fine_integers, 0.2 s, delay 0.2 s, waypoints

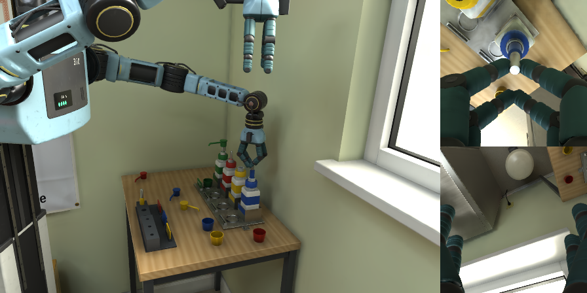R 577 -114 602, 0 0 -100, 0 100 0, 112, tips 19 -66 131, 19 66 131, -19 66 131, -19 -66 131. L 596 305 233, 0 2 -100, 94 -35 -1, 5, tips 18 11 129, 19 -9 129, -19 -4 128, -19 5 127. Base. Camera 553 -787 642, -6 95 -31, 100 7 4
57714,-11369,60153,-5,-31397,32,11170,1858,-6585,13116,1857,6569,13121,-1857,6569,13121,-1857,-6570,13121,59550,30456,23279,-25672,-17733,-145,453,1815,1143,12881,1857,-930,12893,-1857,-418,12750,-1857,501,12738,0,0,0

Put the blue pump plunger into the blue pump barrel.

57679,-11357,60105,-6,-31409,15,11170,1858,-6583,13117,1857,6567,13123,-1857,6567,13123,-1857,-6567,13123,59550,30456,20079,-25678,-17734,-157,0,1824,-1569,11273,1857,3017,9645,-1857,2984,9798,-1857,-2953,9785,-9,-14,1
